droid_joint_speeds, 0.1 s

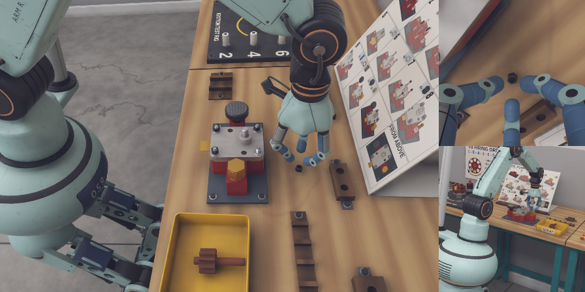R joints 0 25 90 0 54 -22, 513 -2 866, 0 0 -100, 93 36 0, 21, tips 0 -18 146, 16 9 146, -16 10 146. Torso joints 162. Base. Camera 467 -460 1359, -16 67 -72, 98 17 -7

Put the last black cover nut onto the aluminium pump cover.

[0.02, 0.11, 0.10, 0.04, -0.26, -1.45, 0.85, 0.000, 0.000, 0.000, 0.000, 0.000, 0.000, 0.000, 0.000, 0.000, 0.000, 0.000, 0.000, 0.00]
